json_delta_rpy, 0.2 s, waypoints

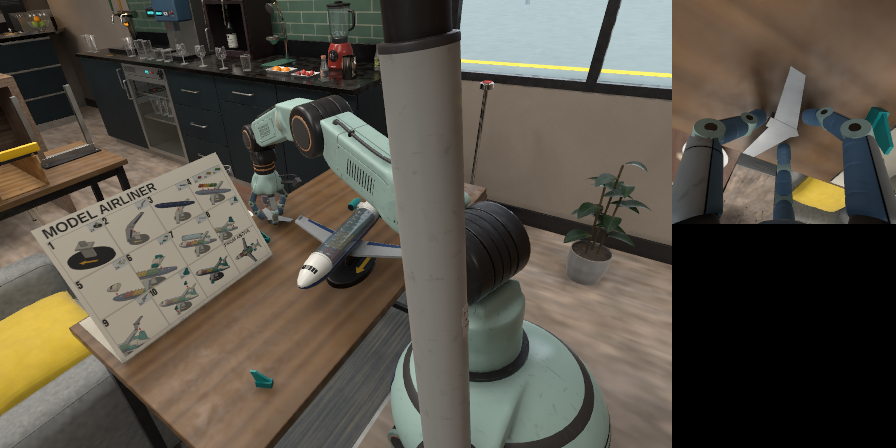R 630 -218 19, 0 0 -100, 3 100 0, 47, tips 0 -31 146, 28 16 146, -27 16 146. Base. Camera -158 463 631, 52 -66 -54, -80 -60 -5

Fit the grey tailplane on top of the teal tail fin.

{"arm": {"position": {"x": 0.1, "y": -0.1, "z": -3.2}, "rotation": {"roll": 0.0, "pitch": -0.1, "yaw": 0.0}, "grip": 0.28, "thumb": {"thumb_x": 0.0, "thumb_y": 6.0, "thumb_z": 0.7}, "index": {"index_x": -4.5, "index_y": -2.6, "index_z": 0.7}, "middle": {"middle_x": 5.3, "middle_y": -2.7, "middle_z": 0.7}}, "base": {"forward": 0.0, "left": -0.1, "turn_left": 0.0}}
